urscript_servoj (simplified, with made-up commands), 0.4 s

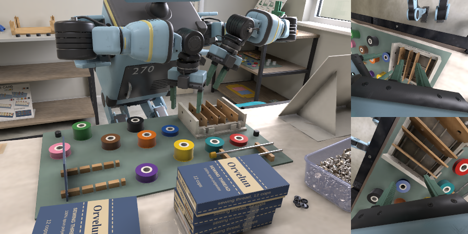R joints 139 23 -95 111 -79 86 -43, 443 -46 86, 0 1 -100, 76 65 0, 74. L joints 134 46 -84 127 109 -72 73, 397 84 130, -6 -42 -91, 14 90 -42, 30. Torso joints 264. Base. Camera 1150 -496 454, -78 45 -44, 49 87 2
right: servoj([2.4209, 0.3966, -1.6548, 1.9339, -1.3712, 1.4943, -0.7541])
right: rq_move(84)
left: servoj([2.3445, 0.7955, -1.4706, 2.2102, 1.9091, -1.2571, 1.2663])
left: rq_move(184)
set_torso([0.264])
set_base([0.000, 0.000, 0.0000])

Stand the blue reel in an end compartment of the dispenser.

right: servoj([2.4229, 0.4597, -1.6762, 1.9752, -1.3838, 1.4804, -0.4728])
left: servoj([2.3447, 0.7955, -1.4707, 2.2100, 1.9090, -1.2571, 1.2654])
set_base([0.000, 0.000, 0.0004])
